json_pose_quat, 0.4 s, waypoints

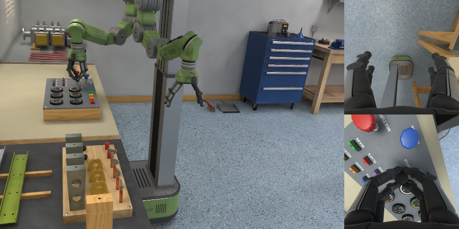R 417 96 121, 0 0 -100, -88 47 0, 0, tips 20 -8 145, 18 9 146, -18 7 145, -18 -8 146. L 4 633 168, 0 0 -100, 100 -3 0, 126, tips 18 74 147, 18 -74 147, -18 -74 147, -18 74 147. Base. Camera 486 1888 647, -30 -88 -37, -95 29 9
{"right": {"position": [0.417, 0.096, 0.121], "rotation": [0.001, -0.513, 0.858, -0.002], "gripper": 0.000, "thumb": [0.020, -0.008, 0.145], "index": [0.018, 0.009, 0.146], "middle": [-0.018, 0.007, 0.145], "ring": [-0.018, -0.008, 0.146]}, "left": {"position": [0.004, 0.633, 0.168], "rotation": [0.000, 0.716, 0.698, 0.001], "gripper": 0.126, "thumb": [0.018, 0.074, 0.147], "index": [0.018, -0.074, 0.147], "middle": [-0.018, -0.074, 0.147], "ring": [-0.018, 0.074, 0.147]}, "base": [0.000, 0.000, 0.000]}

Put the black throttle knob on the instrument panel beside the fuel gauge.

{"right": {"position": [0.417, 0.095, 0.121], "rotation": [0.000, -0.128, 0.992, 0.000], "thumb": [0.019, 0.000, 0.142], "index": [0.018, -0.006, 0.139], "middle": [-0.018, -0.005, 0.139], "ring": [-0.018, 0.007, 0.139]}, "left": {"rotation": [0.001, 0.716, 0.698, 0.002]}}
